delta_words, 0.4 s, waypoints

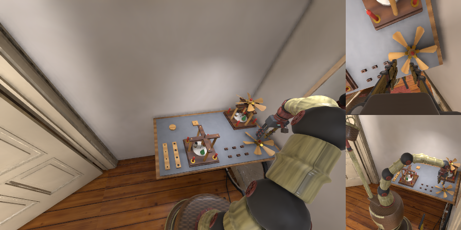R 625 682 452, -1 100 0, 99 1 -15, 39. Base. Camera 826, 0 72 69, 100 0 0

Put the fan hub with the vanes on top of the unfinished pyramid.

R right 45 down 38 away 15 cw 3 tipright 1 B500500500
